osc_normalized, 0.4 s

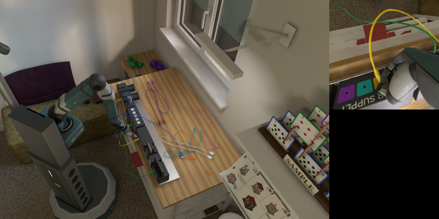R 314 -390 835, 13 -90 -42, 40 44 -81, 0, tips 18 40 104, 20 50 105, 7 45 63. Base. Camera -577 -973 2351, 61 27 -75, 44 -90 4

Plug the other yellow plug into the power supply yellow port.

[0.043, -0.035, 0.001, 0.054, 0.110, 0.086, 1.00, -0.001, 0.010, 0.000, 0.000, -0.007, 0.006, 0.000, 0.000, 0.000, 0.001, 0.000, 0.001]
